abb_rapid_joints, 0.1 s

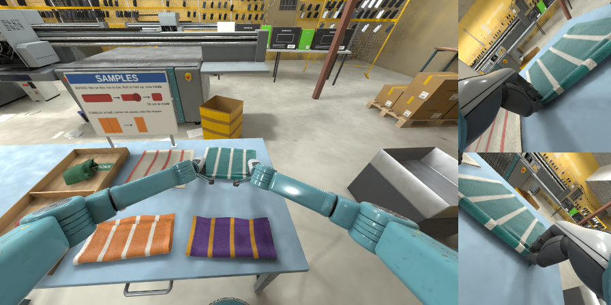R joints 54 22 -70 87 7 -68 70, 590 -101 838, 19 -2 -98, 98 -5 19, 0, tips 15 37 125, 22 52 126, 6 51 125. L joints 58 27 -74 85 14 -58 66, 605 122 837, 19 -1 -98, -98 6 -19, 0, tips 17 -37 124, 22 -51 126, 7 -50 125. Torso joints 322. Base. Head 0 42. Camera 146 0 1384, 74 0 -67, 0 -100 0
T_ROB_R: MoveAbsJ [54.5,22.5,-70.2,86.6,7.1,-67.7,70.3], vmax, fine, tool0;
T_ROB_R: g_MoveTo 0.0;
T_ROB_R: Set_thumb [15.5,37.3,125.3];
T_ROB_R: Set_index [21.6,51.7,126.1];
T_ROB_R: Set_middle [6.0,50.5,125.4];
T_ROB_L: MoveAbsJ [58.4,27.2,-73.8,84.5,14.0,-57.8,66.0], vmax, fine, tool0;
T_ROB_L: g_MoveTo 0.0;
T_ROB_L: Set_thumb [16.6,-37.1,124.2];
T_ROB_L: Set_index [22.2,-51.3,125.9];
T_ROB_L: Set_middle [6.6,-49.9,125.5];
Set_torso [321.5];
Set_base [0.0,0.0,0.0];
Set_head [-0.1,42.1];

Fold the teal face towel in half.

T_ROB_R: MoveAbsJ [54.2,22.8,-70.2,87.3,7.2,-68.1,70.3], vmax, fine, tool0;
T_ROB_R: Set_thumb [19.7,77.1,104.6];
T_ROB_R: Set_index [18.2,24.7,112.0];
T_ROB_R: Set_middle [4.9,37.9,118.2];
T_ROB_L: MoveAbsJ [58.1,27.6,-73.8,85.4,13.9,-58.2,66.1], vmax, fine, tool0;
T_ROB_L: Set_thumb [20.1,-72.7,105.3];
T_ROB_L: Set_index [17.8,-25.7,112.1];
T_ROB_L: Set_middle [5.5,-38.0,117.7];
Set_base [-0.1,0.0,0.0];
Set_head [0.0,42.0];
